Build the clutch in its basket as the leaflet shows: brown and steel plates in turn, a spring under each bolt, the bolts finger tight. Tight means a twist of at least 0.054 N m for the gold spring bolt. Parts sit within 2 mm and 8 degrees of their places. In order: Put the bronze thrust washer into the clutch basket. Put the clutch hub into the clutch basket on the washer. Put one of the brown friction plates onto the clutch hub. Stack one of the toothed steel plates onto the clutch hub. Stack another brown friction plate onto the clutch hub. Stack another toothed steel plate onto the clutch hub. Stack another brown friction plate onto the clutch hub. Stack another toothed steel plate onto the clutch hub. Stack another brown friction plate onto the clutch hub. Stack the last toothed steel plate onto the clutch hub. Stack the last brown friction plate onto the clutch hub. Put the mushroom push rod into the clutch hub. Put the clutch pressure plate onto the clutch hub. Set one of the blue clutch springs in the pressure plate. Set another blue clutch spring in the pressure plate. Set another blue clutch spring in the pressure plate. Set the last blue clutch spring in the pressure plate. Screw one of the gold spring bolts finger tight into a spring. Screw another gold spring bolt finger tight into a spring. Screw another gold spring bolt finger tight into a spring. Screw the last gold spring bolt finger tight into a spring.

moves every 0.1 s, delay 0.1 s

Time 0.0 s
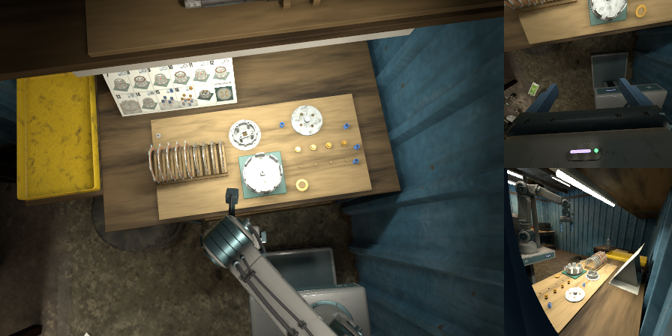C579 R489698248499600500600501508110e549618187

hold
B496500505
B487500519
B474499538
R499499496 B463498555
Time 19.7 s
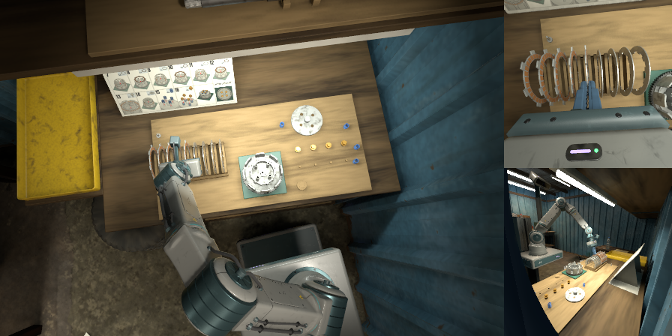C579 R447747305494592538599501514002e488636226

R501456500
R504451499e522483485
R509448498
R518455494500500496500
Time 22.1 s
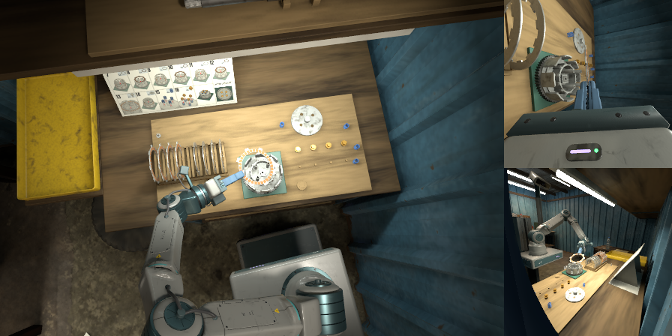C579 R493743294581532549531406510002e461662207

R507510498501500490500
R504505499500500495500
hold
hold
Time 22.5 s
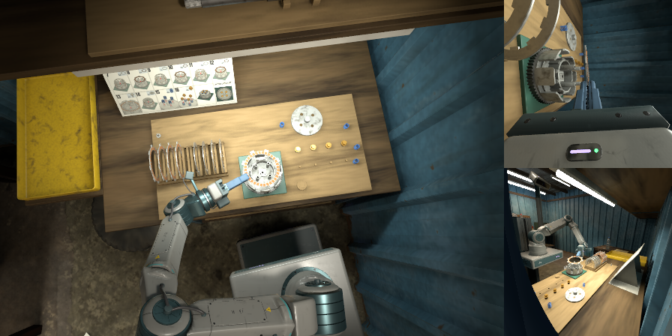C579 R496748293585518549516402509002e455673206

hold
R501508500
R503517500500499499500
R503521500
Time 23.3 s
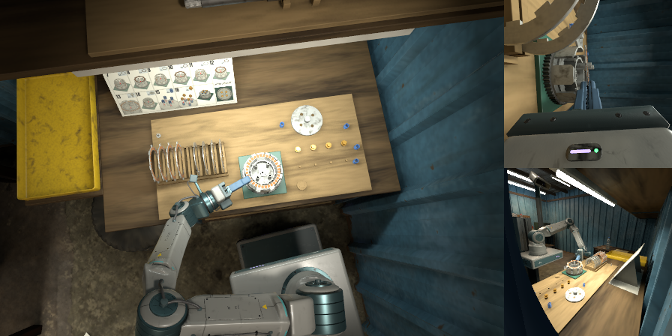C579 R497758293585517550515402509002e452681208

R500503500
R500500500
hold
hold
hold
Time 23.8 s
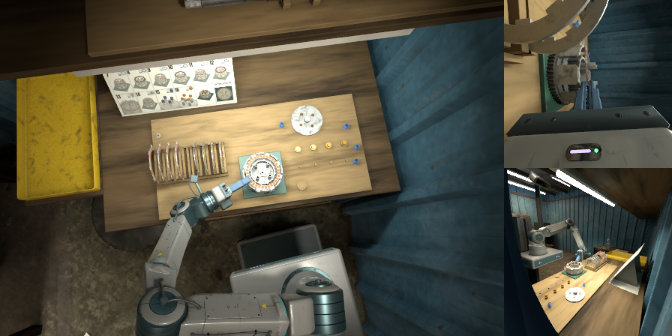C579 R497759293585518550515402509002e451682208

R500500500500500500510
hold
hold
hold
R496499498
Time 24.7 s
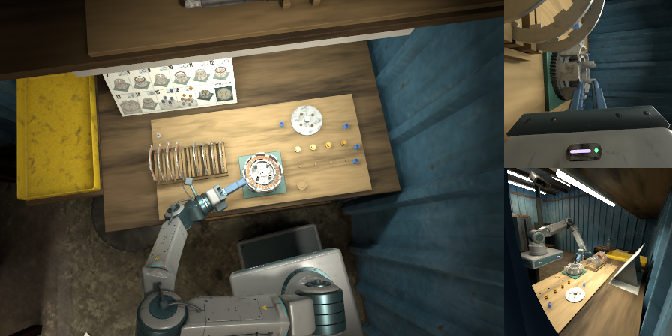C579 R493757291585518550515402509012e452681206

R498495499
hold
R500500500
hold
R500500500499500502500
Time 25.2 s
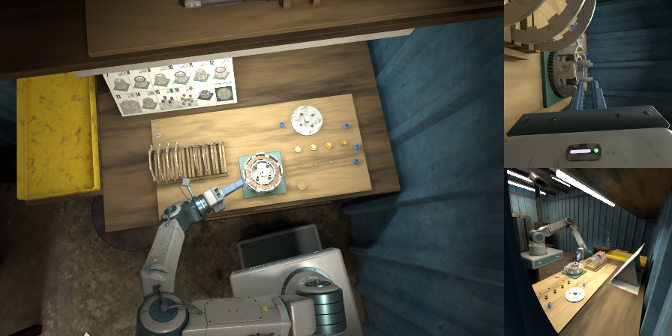C579 R492755290585518550515402509012e453678205

R500500500497500506500
R501499500494500510500
R502499501492500514500
R501499501491500516504
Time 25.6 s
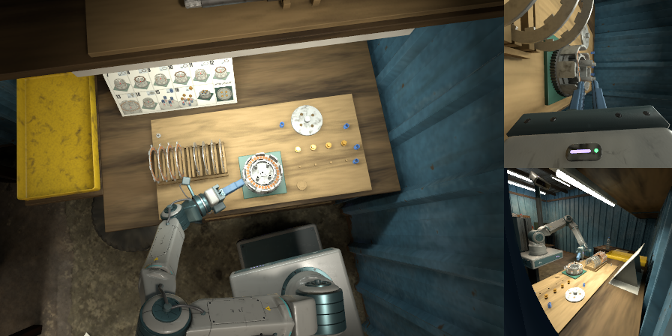C579 R492755290582529549525404515012e455673206

R501500501490500517500
R501500501490500517500
R502500501490501516500
R502500501490501516500
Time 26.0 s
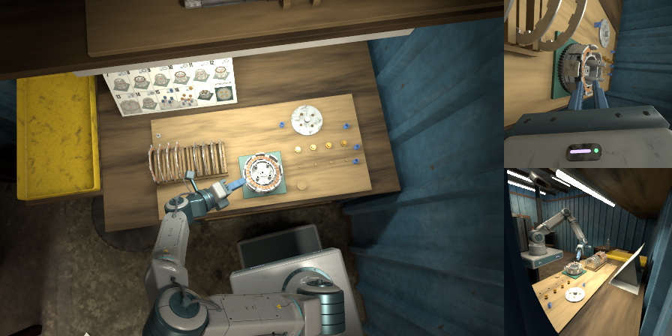C579 R492755290572555543547416527016e465657212

R501501502491500517500
R502502502491500517500
R502503501490500517500
R502504501490500517500
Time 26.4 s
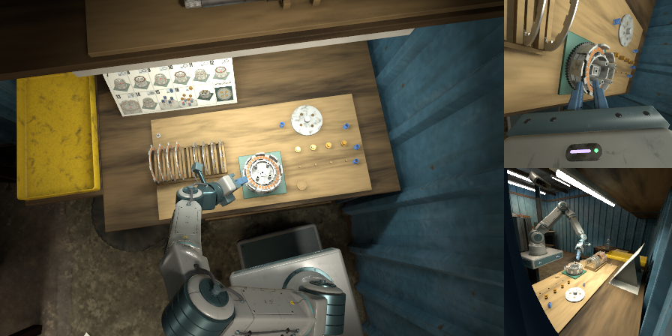C579 R493756291554578532567437539016e480642222

R501504501490500517500
R501504501490500516500
R501505501490501516500
R501505501490501517500
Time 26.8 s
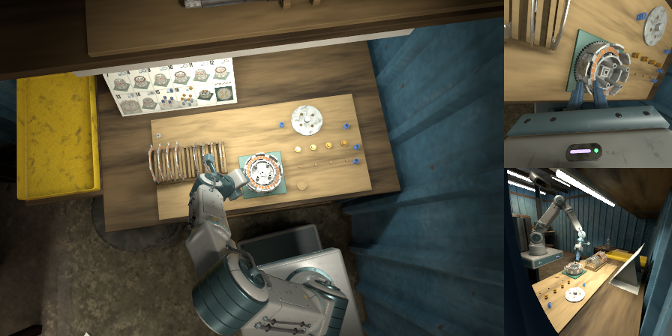C579 R493758292534592520580461546016e494634231

R501504500490500517500
R500503500490500517500
R500503500490501517500
R500502501492501515500
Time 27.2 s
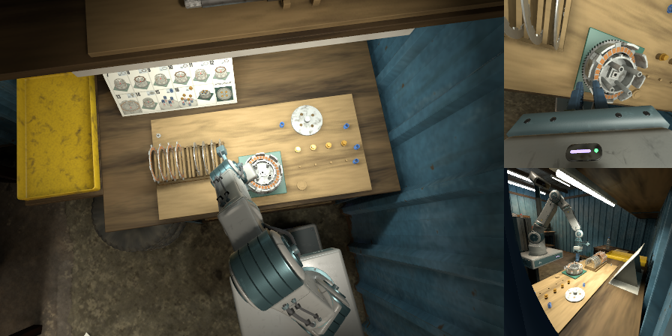C579 R493759292513599508586484549016e505631238

R501501501494500511500
R500500500496500507500
hold
hold
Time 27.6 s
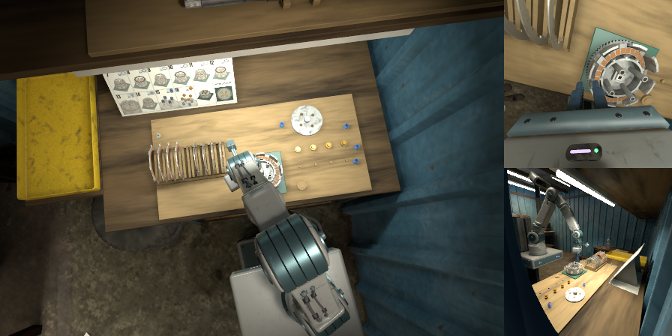C579 R493759292499600501587500549016e515630245

hold
R500502500
R501504500
R501505500
R501506500
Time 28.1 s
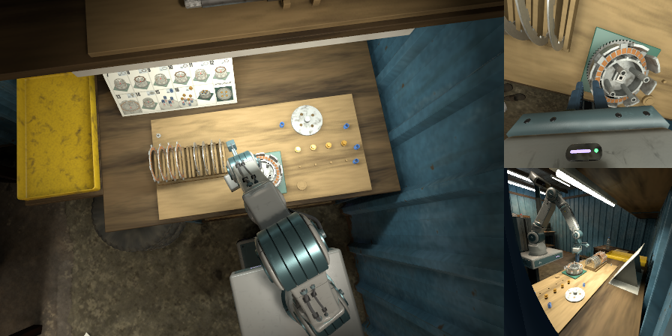C579 R493760292499600500587500549016e515631245

R501506500
R501506500
R501506500
hold
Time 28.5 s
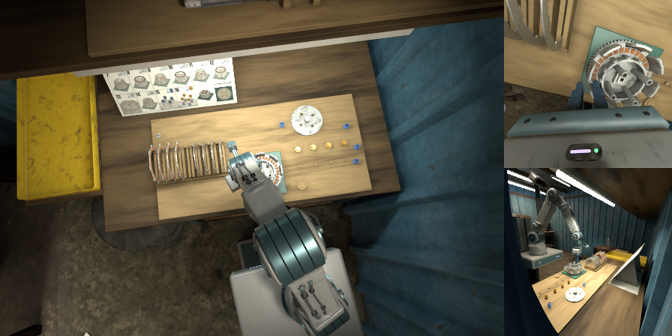C579 R494762292499600501587500549016e514632247

R500502500
hold
hold
R500497500
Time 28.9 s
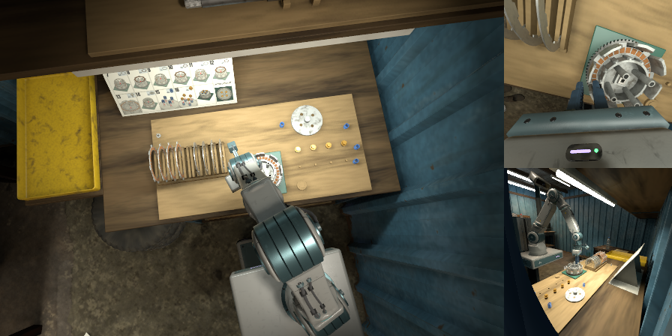C579 R494764292499600501587500549016e513632248

R500486500
R499474503500502500500
R493469516500509500500
R486470531500516500500
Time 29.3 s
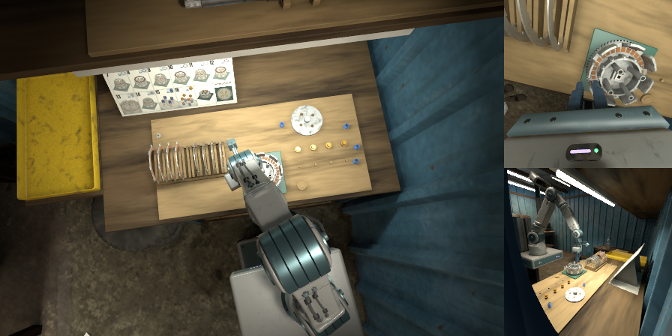C579 R493756293499600501588500547016e515630244

R481478542499520500500
R480485544500520500497
R483492537500516499500
R487496527500511500500
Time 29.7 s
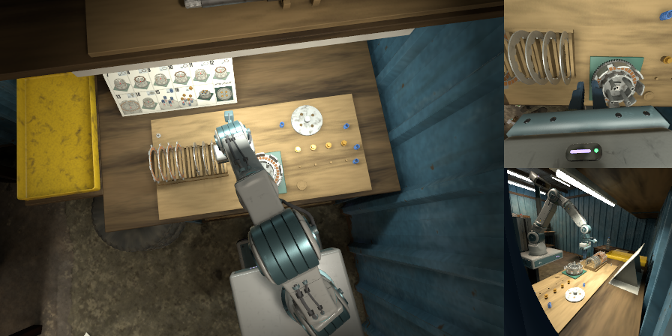C579 R486748310499600500598501521013e512632247

R493499514500506500500
hold
hold
R500499500
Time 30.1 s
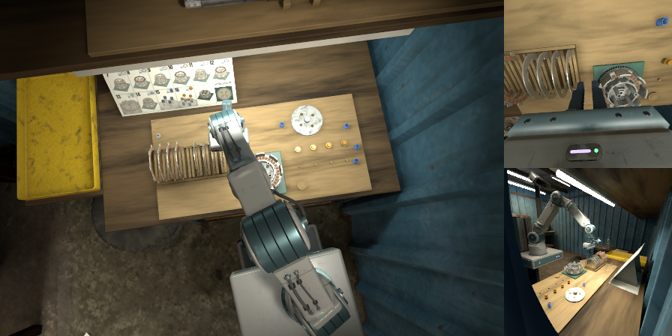C579 R483747315500600500599500513013e509636251

hold
hold
hold
R491500499
R482501499499500500500
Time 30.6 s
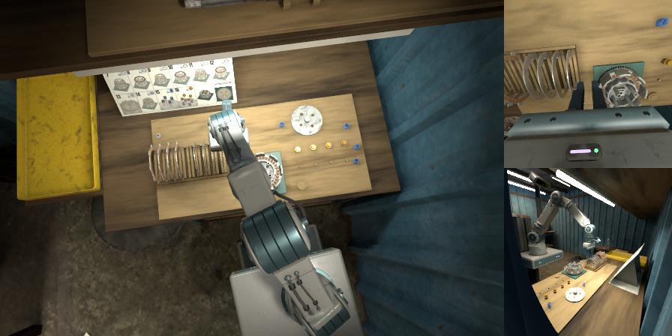C579 R482747315500600500599500513013e508636251

R477506499498500500500
R480511499498500500500
R488513499e488509505
R496513499
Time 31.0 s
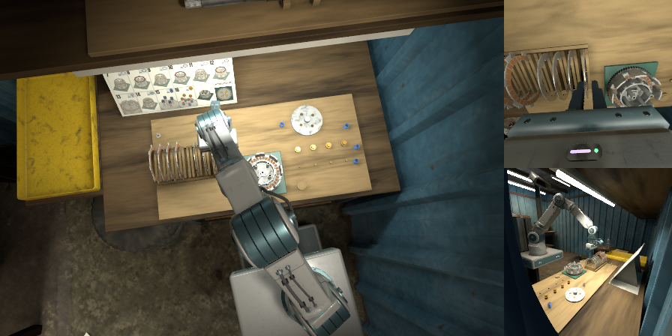C579 R474750315500600497599501514013e504639252

R500508500
hold
hold
R500500500499500500487
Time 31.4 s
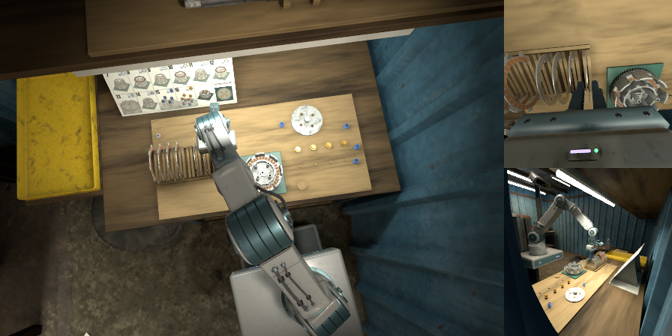C579 R474753315500600498599501514013e502640253

hold
R500500500500500500500
hold
R500498500
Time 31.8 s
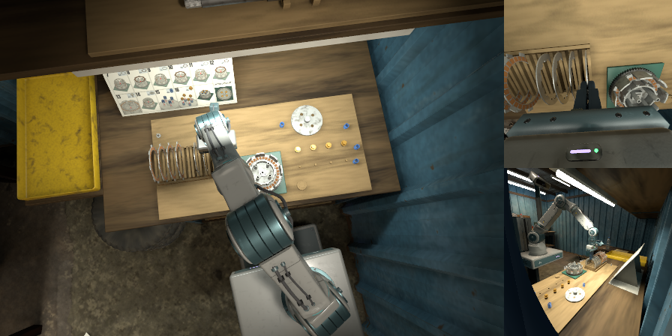C579 R474753315500600497599501514001e502641254

R500488500
R501477500
R501470500501499497500
R502468500503498494500
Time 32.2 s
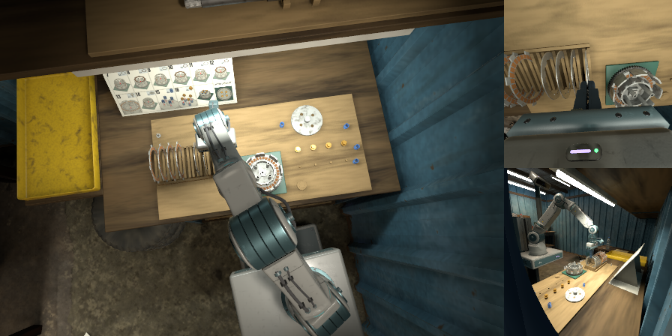C579 R474746315500600497599501514001e504639252

R505470499505496489500
R508472497506495485500
R510475494507494483500
R512478491508494483500
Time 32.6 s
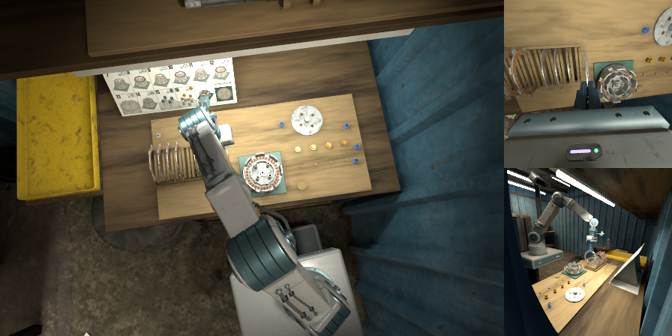C579 R476734314517598505597483519001e503635244

R516482487508495483500
R518486484507495483500
R518493483507494483500
R518498482507494483500
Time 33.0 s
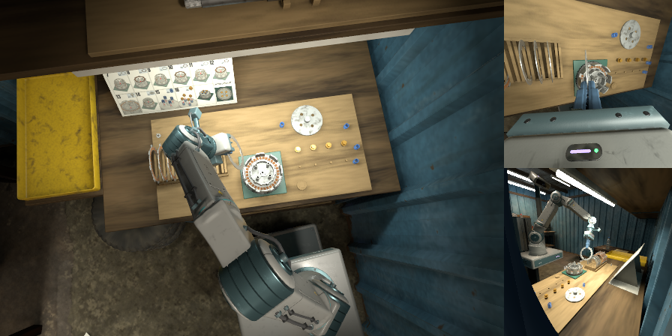C579 R483727308539591518588458523001e501632235

R519504482508494483500
R518507483508495483500
R516511485507495483500
R514514487507494483500
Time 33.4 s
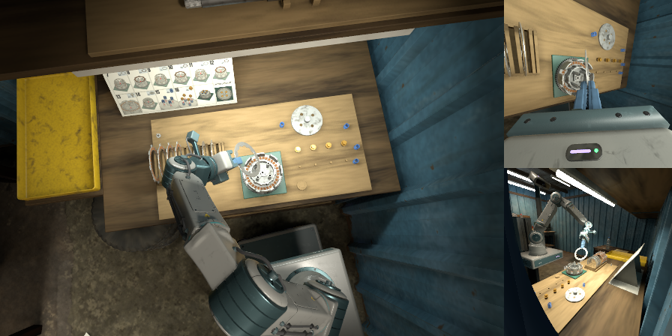C579 R491729301557576531573436524001e498631227

R512516488507494483500
R511517489507494483500
R510518491507495483500
R509519493508495484500
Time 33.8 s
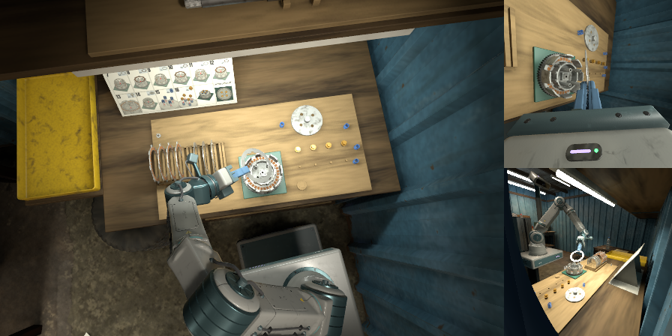C579 R496737296571556544552417522001e487637223

R507520494508494484500
R506521495507494484500
R505521496507494483500e461542489
R503520498507495484500e463545489
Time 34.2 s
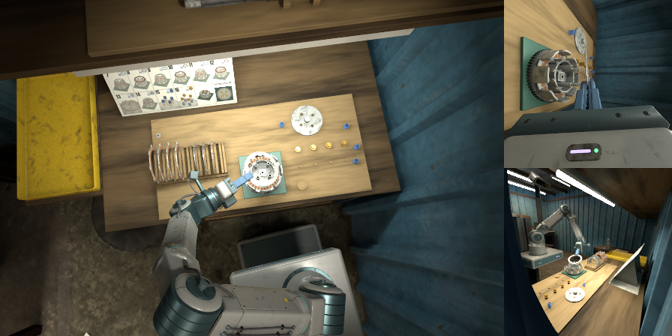C579 R499745294577533555529406515001e472650219

R502516498505496488500
R501511499503497492500
R502506500502498496500
hold
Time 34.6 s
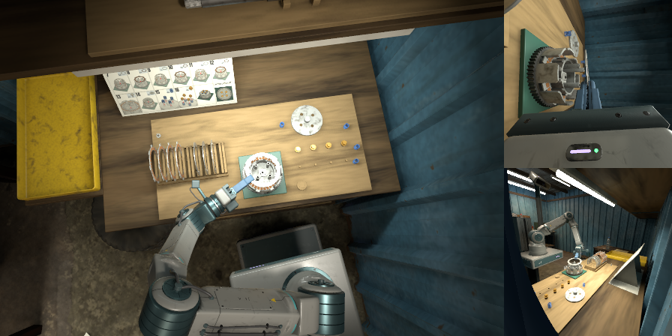C579 R500751293578516561513401509001e460665216

hold
hold
R500508500500502499500
R499515501501504499500
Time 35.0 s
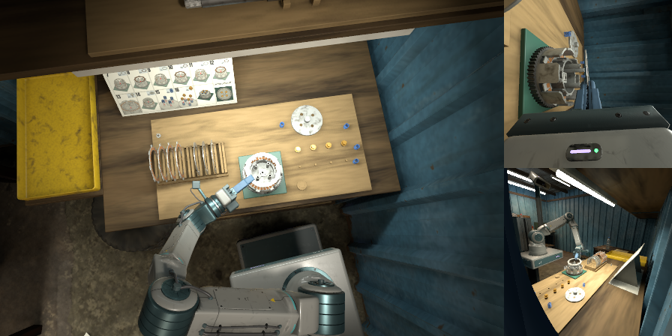C579 R500752293578515561513401509001e459666216

R499517501501503499500
R500514501
R501508500
R501503500
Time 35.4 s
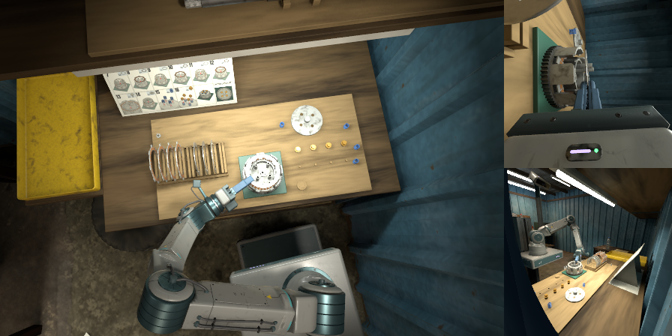C579 R500758294580514558512401507001e456673218

hold
hold
R500500500500500500511
hold
hold
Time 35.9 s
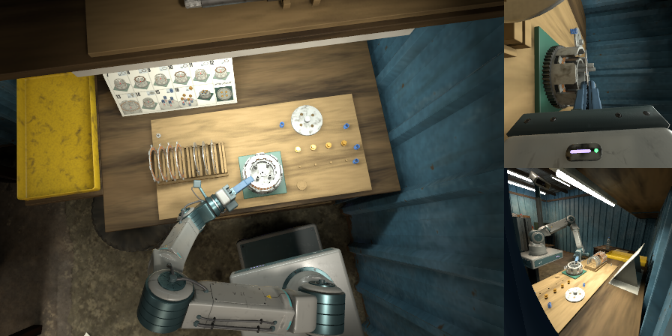C579 R500758294580514558512401508003e456673218

hold
R499499499
R493498495
R487497490
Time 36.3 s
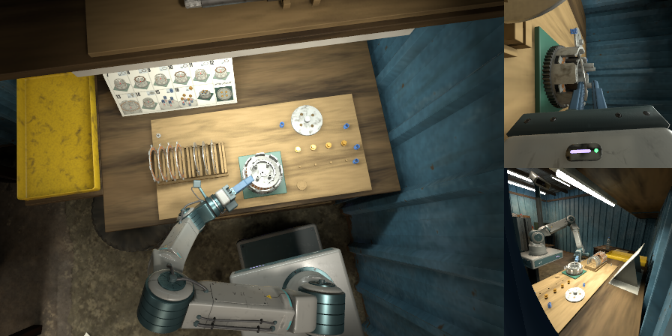C579 R499758293580514558512401508012e456673218

R487493490
R491490493
R496492497
hold
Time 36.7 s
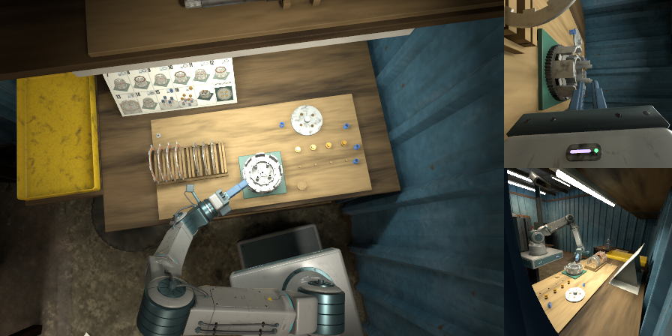C579 R495755290580514558512401508012e457671215

hold
hold
R496498502499500504500
R491496504499501509500
R486495505498502515500
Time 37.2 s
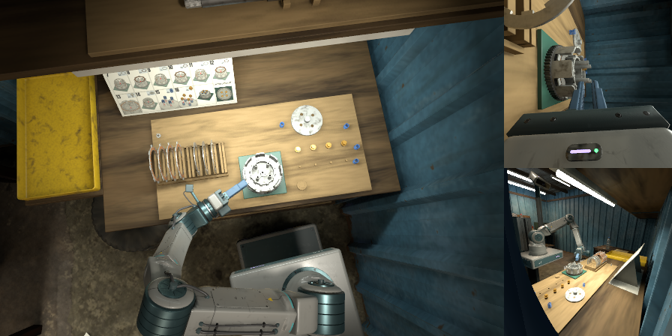C579 R494755290580516558514401508012e457669215

R483494506497502518500
R482493507497501519500
R481492507497501519500
R480492507497501520500
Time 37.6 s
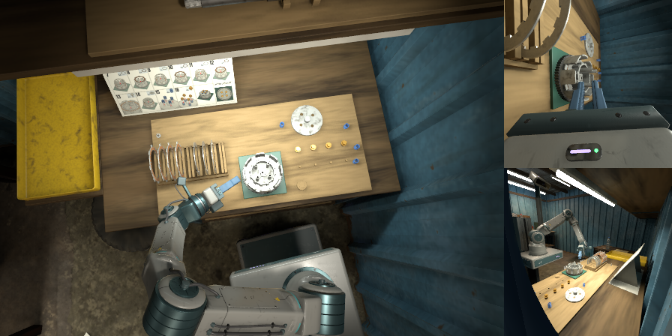C579 R487752292575537555537408511012e465658218

R480493507497502520500
R480493507497502519500
R480493507496501519500
R479493507497501520500
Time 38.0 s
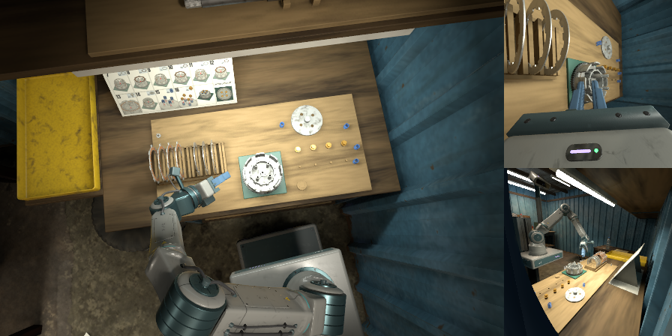C579 R479749295563559552562422513012e474647221

R479493507497502520500
R478493506497502520500
R478493507497501519500
R478494507497501519500
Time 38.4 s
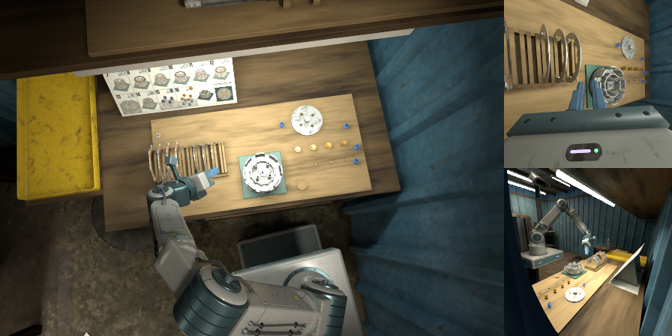C579 R469746298544576547581444515012e484639224

R477494507496501520500
R477494507496501520500
R477495507497502520500
R476496507497502519500
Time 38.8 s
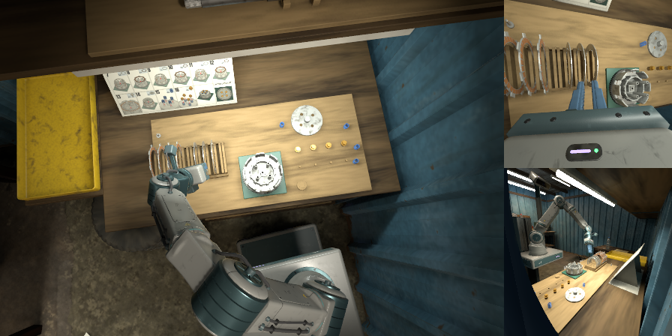C579 R460743301521588543594470515012e492635227

R477497507497501519500
R481498506497501515500
R487499504498501511500
R493500502499500506500
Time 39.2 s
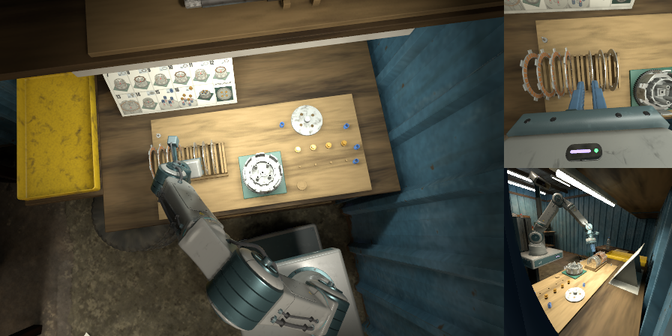C579 R450742304498592538599497513012e497633232

hold
R500500500
hold
hold
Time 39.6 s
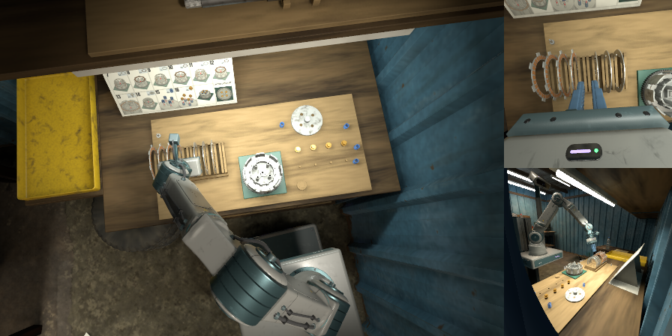C579 R449742304494592538599501514012e498633233

hold
R490502501
R480506501
R478513501
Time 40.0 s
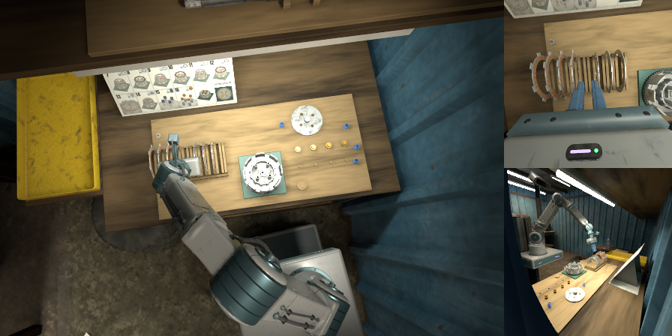C579 R447742305494592538599501514012e497633233

R484518501
R493519500
R498517500
R500510500
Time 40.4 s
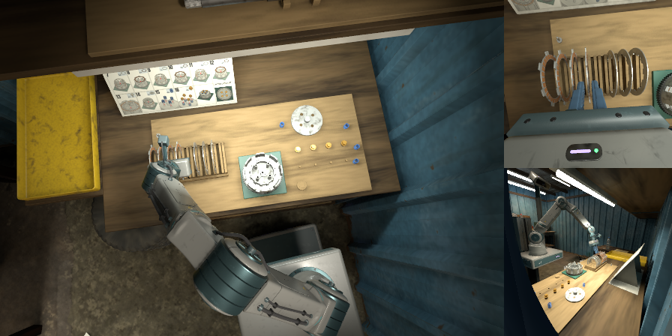C579 R440749305495592538599500513012e490638235

R501504500
hold
R501499500500500500487
hold
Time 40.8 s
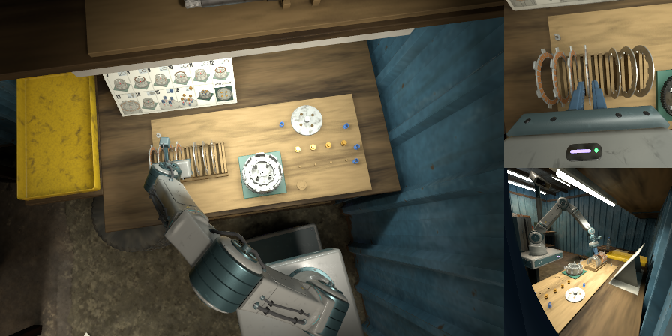C579 R440751305494592538599500514012e489639235

hold
R500500500
R500498500
R500488500
R500474500
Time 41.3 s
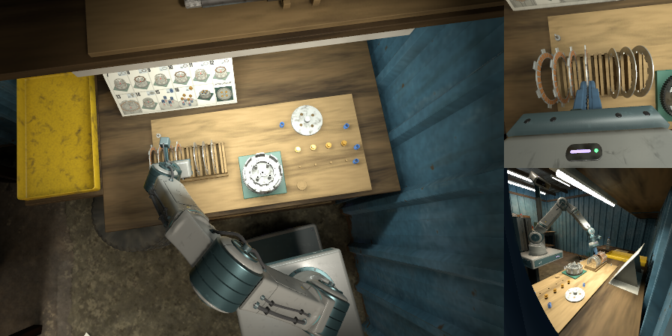C579 R440751305494592538599500514002e489639235

R501462500
R502455500
R505451499500500497500
R509451498501500493500
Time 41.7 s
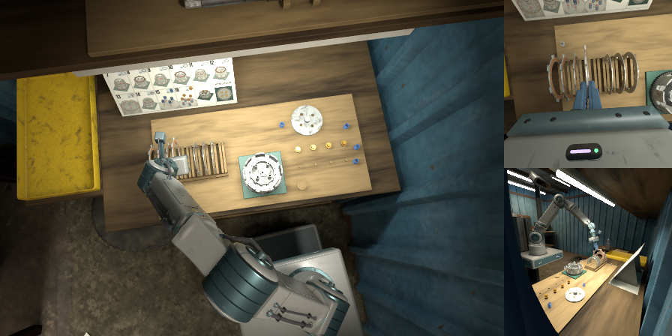C579 R440737305494592538599501514002e496634233

R515456498502500487500
R522465497502500482500
R529476495502500480500
R535485494502499480500
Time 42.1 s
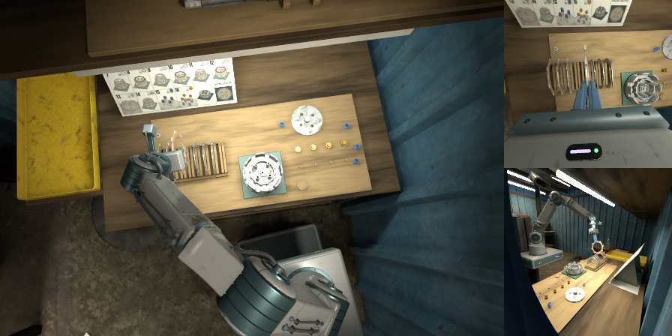C579 R447719304509591540598484514002e501630228

R539496493502499479500
R540506493502500479500
R537514493503500479500
R534518494503500480500
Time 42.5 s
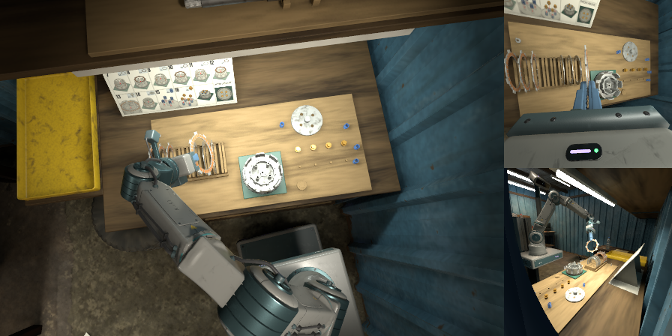C579 R462716301535584542589456514002e501629225

R532521494502499480500
R531522494502499480500
R529523494502500480500
R528524494502500480500
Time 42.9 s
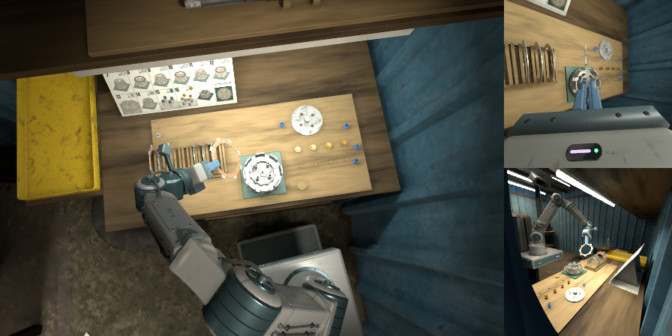C579 R476725298556569546572432513002e494632224

R526526495502499480500
R525526495502499480500
R523527496502500480500
R521527496502500480500
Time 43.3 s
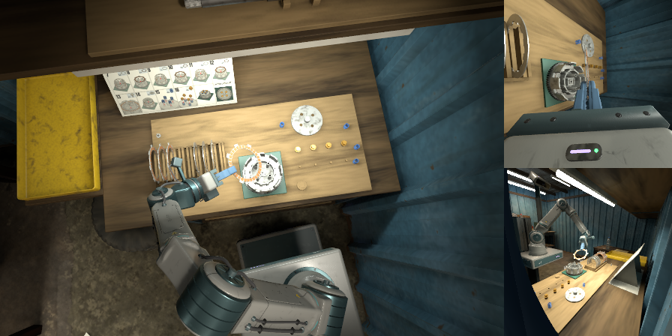C579 R487735296573548548549414511002e482641225

R520528496502499481500
R519527496502499482500
R514522497502499485500
R509516498501500489500
